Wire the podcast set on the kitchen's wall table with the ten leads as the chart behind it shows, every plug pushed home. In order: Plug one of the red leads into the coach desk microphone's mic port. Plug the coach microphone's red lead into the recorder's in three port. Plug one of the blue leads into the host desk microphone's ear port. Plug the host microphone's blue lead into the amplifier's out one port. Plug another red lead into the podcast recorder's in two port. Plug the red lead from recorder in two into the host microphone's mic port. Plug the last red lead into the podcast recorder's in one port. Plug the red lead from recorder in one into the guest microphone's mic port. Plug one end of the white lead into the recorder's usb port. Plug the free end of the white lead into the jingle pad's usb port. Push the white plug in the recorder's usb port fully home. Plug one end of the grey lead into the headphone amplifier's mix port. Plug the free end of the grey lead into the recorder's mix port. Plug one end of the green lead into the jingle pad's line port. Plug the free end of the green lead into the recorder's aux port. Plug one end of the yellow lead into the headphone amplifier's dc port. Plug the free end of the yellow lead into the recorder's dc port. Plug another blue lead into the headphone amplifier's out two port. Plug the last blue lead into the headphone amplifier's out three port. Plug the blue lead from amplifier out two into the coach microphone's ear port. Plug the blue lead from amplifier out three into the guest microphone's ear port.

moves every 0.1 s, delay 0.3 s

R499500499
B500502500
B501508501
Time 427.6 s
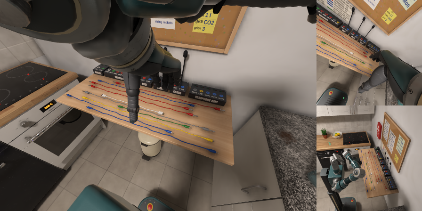C546 R496542297500600499546500589096t515488623i521606624m504606625r487607622l472604602e566497271 E527547

B503516502
B505524503
B506532504
B507540505
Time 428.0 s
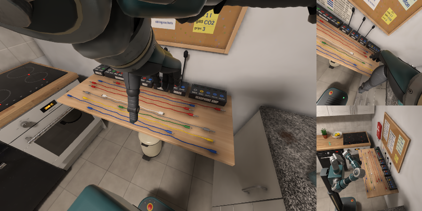C546 R496542297500600500546500589096t515488623i521606624m504606625r487607622l472604602e565497272 E527547

B508546506
B509552507
B509557508
B510561508
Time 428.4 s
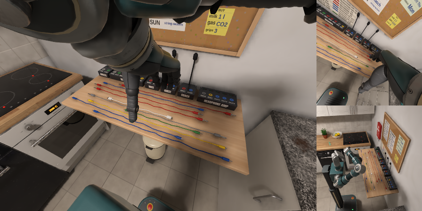C546 R495542297500600499546500589096t515488623i521606624m504606625r487607622l472604602e566497272 E527547

B511564508
B512566508
B512568509
B511569509
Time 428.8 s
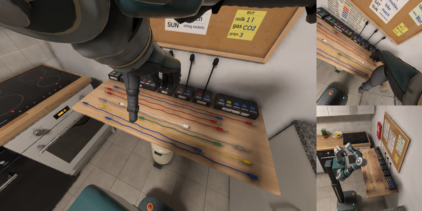C546 R496542297500600499546500589096t515488623i521606624m504606625r487607622l472604602e569497269 E527547

B511568509
B511566509
B511564508
B511560508
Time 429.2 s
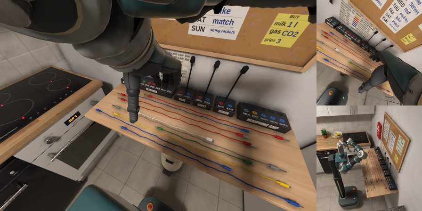C546 R496542297500600499546500589096t515488623i521606624m504606625r487607622l472604602e567497271 E527547

B510556507
B509550507
B507545505
B506537505
